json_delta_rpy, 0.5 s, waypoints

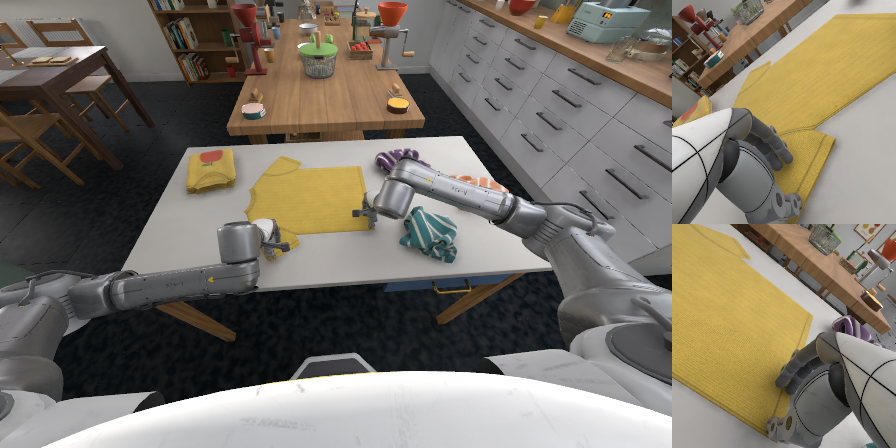R 585 -157 819, 0 0 -100, 100 -1 0, 35, tips 14 25 134, 25 76 135, 6 77 135, -11 77 131. L 501 151 820, 0 -1 -100, -100 1 0, 36, tips 14 -24 134, 25 -77 136, 6 -77 135, -11 -78 131. Base. Camera 129 -6 1411, 60 -5 -80, -9 -100 0

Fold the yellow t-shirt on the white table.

{"right": {"position": {"x": 0.0, "y": 0.1, "z": -5.7}, "rotation": {"roll": 0.1, "pitch": 0.3, "yaw": 0.5}, "grip": 0.35, "thumb": {"thumb_x": -0.2, "thumb_y": -0.3, "thumb_z": 0.0}, "index": {"index_x": 0.2, "index_y": 0.0, "index_z": 0.5}, "middle": {"middle_x": 0.0, "middle_y": -0.3, "middle_z": 0.2}, "ring": {"ring_x": 0.0, "ring_y": -0.6, "ring_z": 0.0}}, "left": {"position": {"x": -0.1, "y": 0.1, "z": -2.3}, "rotation": {"roll": 0.4, "pitch": 0.3, "yaw": 0.4}, "thumb": {"thumb_x": 0.3, "thumb_y": 0.1, "thumb_z": 0.0}, "index": {"index_x": 0.0, "index_y": 0.5, "index_z": 0.3}, "middle": {"middle_x": 0.0, "middle_y": 0.7, "middle_z": 0.2}, "ring": {"ring_x": 0.0, "ring_y": 0.1, "ring_z": 0.0}}, "base": {"forward": -0.1, "left": -0.2, "turn_left": 0.0}}
